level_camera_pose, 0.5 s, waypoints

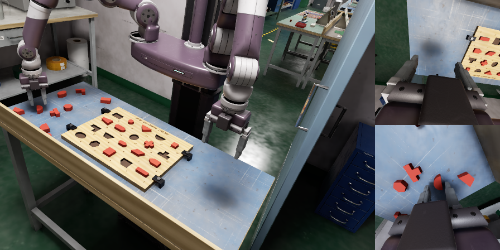R -546 632 984, 1 100 1, -89 1 -45, 38. L 165 447 587, 0 100 -1, -84 0 55, 94. Base. Camera 682, 8 55 83, 99 -15 0
R363658496501600501411501455038 L541612397500600499416500555094 B500500500

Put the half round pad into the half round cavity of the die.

R363664496501600501410501457038
